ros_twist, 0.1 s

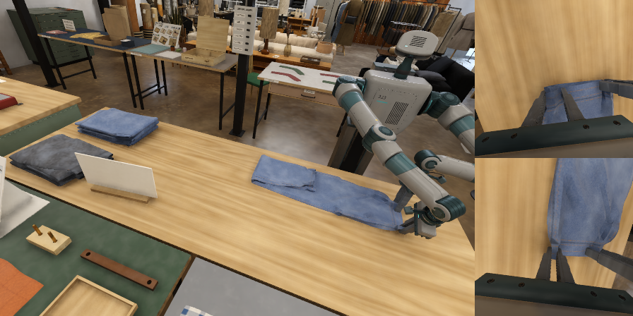R 651 100 837, -37 1 -93, -93 4 37, 11. L 511 104 836, 12 -1 -99, 99 -4 12, 39. Base. Camera 1450 -450 1617, -77 -20 -61, -31 95 8

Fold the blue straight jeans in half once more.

right_twist: {linear: {x: 0.000, y: 0.000, z: 0.000}, angular: {x: 0.00, y: 0.00, z: 0.00}}
right_gripper: {position: 0.008}
left_twist: {linear: {x: 0.007, y: -0.001, z: -0.005}, angular: {x: -0.01, y: -0.05, z: -0.01}}
left_gripper: {position: 0.036}
cmd_vel: {linear: {x: 0.000, y: 0.000}, angular: {z: 0.00}}
